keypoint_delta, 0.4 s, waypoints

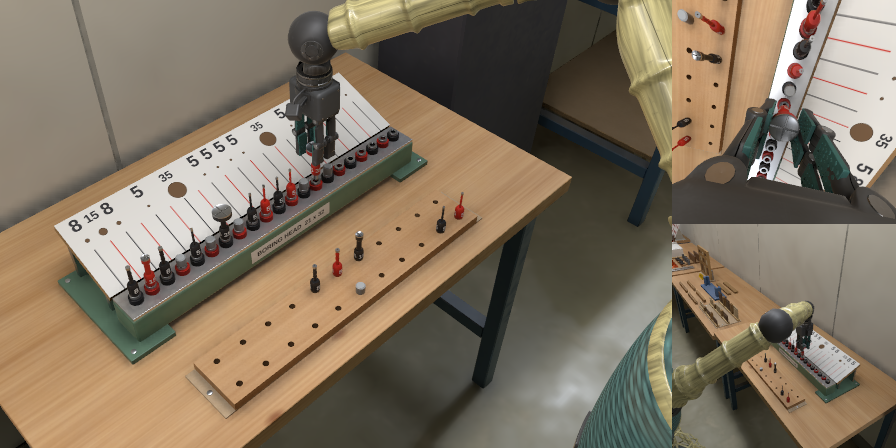R -36 868 1084, -1 100 0, -70 0 72, 32. Base. Camera 1043, 0 70 71, 100 0 0

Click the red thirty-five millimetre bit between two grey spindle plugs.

R500510500479499523523499478 B500500500
